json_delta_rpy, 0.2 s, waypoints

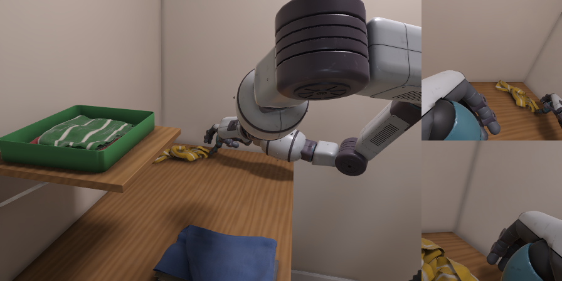R 827 -649 54, 52 -18 -84, 47 -75 46, 52, tips 21 22 154, 30 94 155, 6 95 155. L 608 -114 287, -15 -75 -64, -98 18 2, 12, tips 21 -42 153, 30 -75 154, 6 -74 154. Base. Camera 468 974 669, 20 -92 -33, -97 -23 4

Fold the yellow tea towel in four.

{"right": {"position": {"x": 0.0, "y": -0.2, "z": -5.9}, "thumb": {"thumb_x": 0.1, "thumb_y": -0.2, "thumb_z": 0.0}, "index": {"index_x": -0.1, "index_y": 0.2, "index_z": 0.0}}, "left": {"position": {"x": 0.0, "y": 0.0, "z": -0.1}, "thumb": {"thumb_x": -0.2, "thumb_y": 0.4, "thumb_z": -0.4}, "index": {"index_x": 0.1, "index_y": 0.4, "index_z": 0.5}, "middle": {"middle_x": 0.0, "middle_y": 0.3, "middle_z": 0.5}}}
